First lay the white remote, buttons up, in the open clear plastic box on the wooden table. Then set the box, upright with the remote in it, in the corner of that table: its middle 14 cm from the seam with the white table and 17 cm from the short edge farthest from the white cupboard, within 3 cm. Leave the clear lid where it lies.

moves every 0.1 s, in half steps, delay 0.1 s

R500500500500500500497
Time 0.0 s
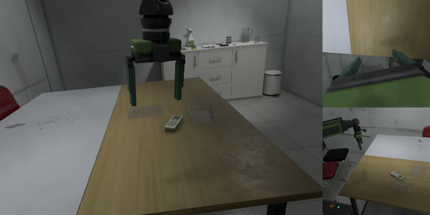C521 R493545381491599504593507535110e520478364

R499500517503504499500
R498500542507510499493
R497498579514518497500
R497496611519526495494
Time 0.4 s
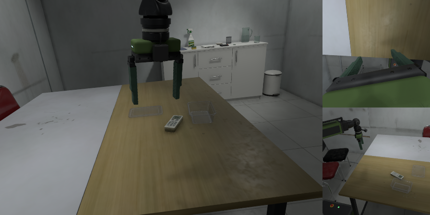C521 R492545384492599507595506532102e519478365

R500492636525530493500
R503490649526532494495
R507486650528532494500
R511484650528532494495
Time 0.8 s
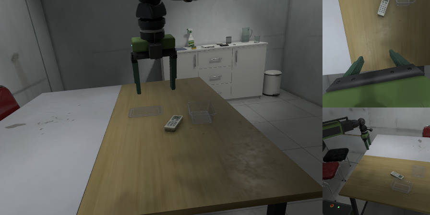C521 R492544406497598520599500516091e515478376

R514480649528532494500
R518478650530530495495
R520474649530530495500
R523472648529530497497
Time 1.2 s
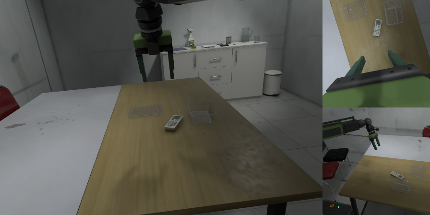C521 R494541431505594535600496498081e510478389

R526470645529528497500
R531466645529528497500
R533464644532526496500
R536462643532526496500
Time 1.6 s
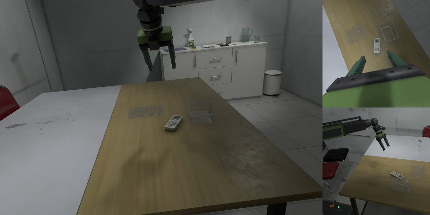C521 R498537452512588546598496483078e508478404

R534462631529524497500
R531466613525520497500
R525470586520516498500
R521476565516512498500
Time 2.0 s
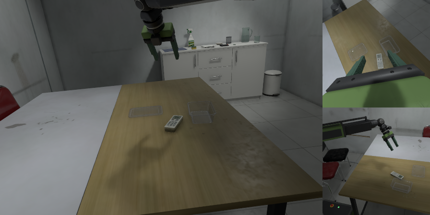C521 R504531476521579558595498467078e506478417

R513484542
hold
hold
R501498503502500501500
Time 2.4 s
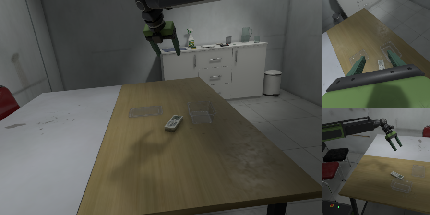C521 R506528483524575561593500463078e506478423

hold
hold
hold
R500504500
R500512500e498514499
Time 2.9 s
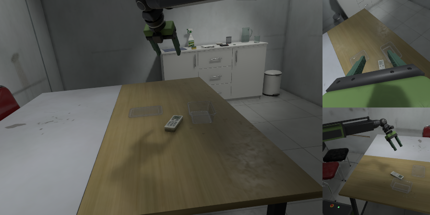C521 R506528483524575562593500463078e506478423

R500524500e498524499
R500534500e498534499
R498544499e497544501
R500554500e499550502
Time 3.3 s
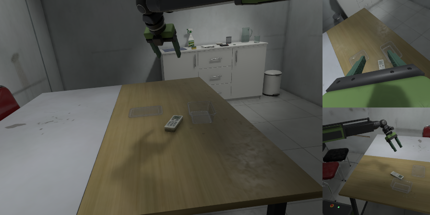C521 R506531483524575562593500463078e506481423

R500564500e500556504
R500570500e501558507
R500568500e500558506
R500568500e500558504
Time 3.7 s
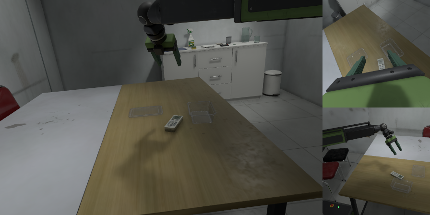C521 R506541483524575561593500463078e506490423

R500568500e498558504
R500566500e499558502
R500564500e499558502
R500564500e497558501
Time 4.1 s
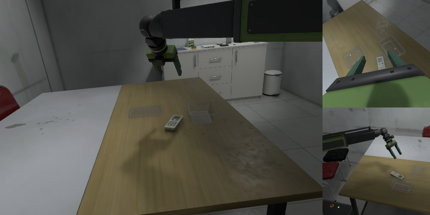C521 R506551483524576560593500463078e507500424

R498564499e497558501
R498564499e497558501
R500564500e499558502
R500564500e499558502
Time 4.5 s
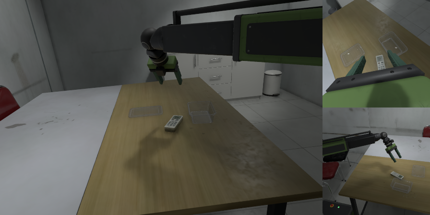C521 R506561483524576561593500463078e506510424

R500566500e499558502
R500564500e499558502
R500564500e499558502
R500566500e499558502
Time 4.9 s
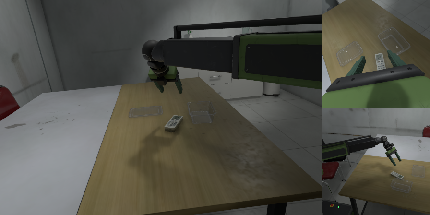C521 R506571483524576561593500463078e507520424

R500564500e499558502
R500564500e499558502
R500564500e499558502
R500566500e499558502
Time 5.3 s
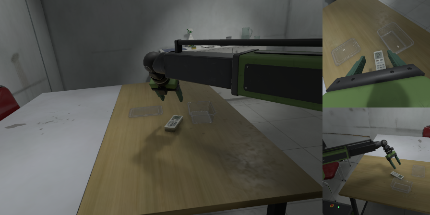C521 R506581483524576561593500463078e507530424

R500566500e499558502
R500564500e499558502
R500564500e497558501
R498558499e496558498
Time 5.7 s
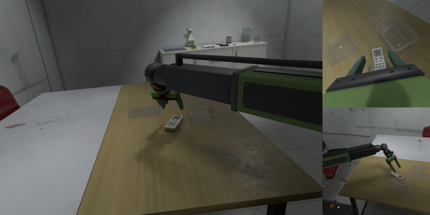C521 R506591483524576561593500463078e507540424

R498552499e496558494
R500542500e495546496
R500530500e498532499
hold
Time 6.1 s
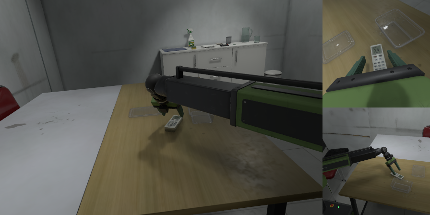C521 R506600483524575562593500463078e506550423

hold
hold
R500510500495500502500
R502520501488502504500
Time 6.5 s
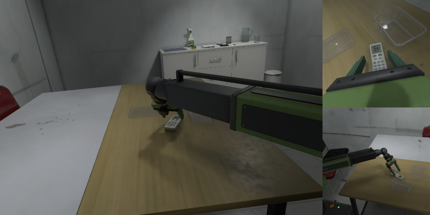C521 R506602483524575562593500463078e506552423

R503532499480502507500
R504536500476502510500
R503534499476500510500
R500530500479500509500
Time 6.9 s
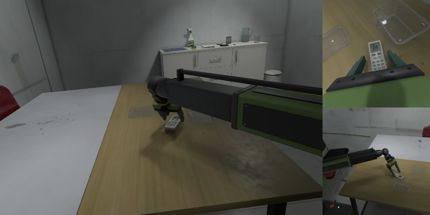C521 R506606483522581554593500463078e508552428

R500524500482500506500
R501518498487500505500
hold
hold
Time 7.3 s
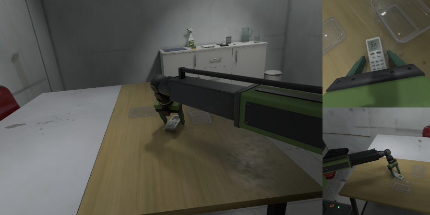C521 R506610483519587545593500463078e509552433

hold
R500500500500500500468
hold
hold
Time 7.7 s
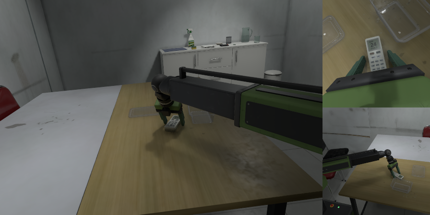C521 R507611483518588544593500463071e510552434

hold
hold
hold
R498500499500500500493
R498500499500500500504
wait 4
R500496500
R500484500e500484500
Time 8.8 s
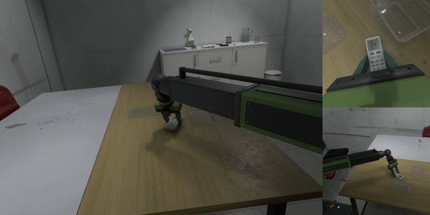C521 R506611483518588544593500463051e510552434

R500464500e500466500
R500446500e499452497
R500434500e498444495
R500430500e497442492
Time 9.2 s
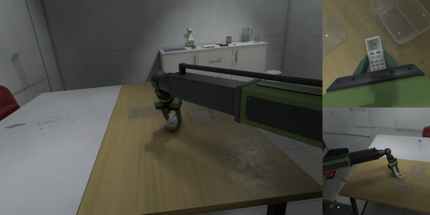C521 R506606483518588544593500463051e510547434

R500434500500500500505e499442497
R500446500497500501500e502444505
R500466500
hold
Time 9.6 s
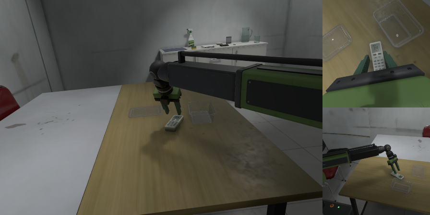C521 R506596483518587545593500463046e510537433

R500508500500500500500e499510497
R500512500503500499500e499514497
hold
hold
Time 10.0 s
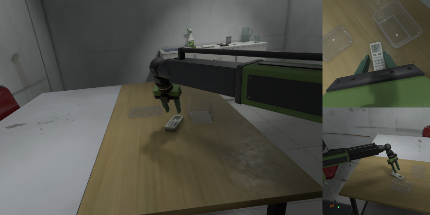C521 R506595483518588544593500463046e510536433

hold
R500500500500500500532
hold
hold
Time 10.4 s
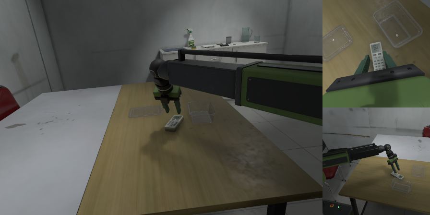C521 R506596483518587545593500463053e510537433

hold
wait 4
R498502499
R498516499e500516500
R500534500e500534500
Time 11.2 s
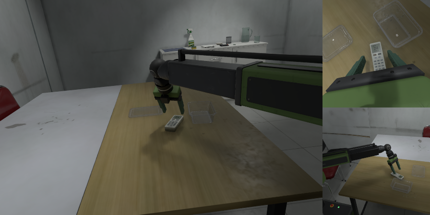C521 R506596483518587545593500463078e510537433

R500552500e501548503
R500564500e502556505
R500566500e502558505
R500558500e500558500
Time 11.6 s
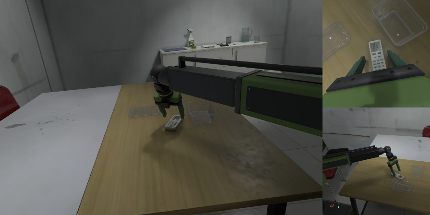C521 R506602483518588545593500463078e510544433

R500544500e499546497
Re499526497
hold
hold
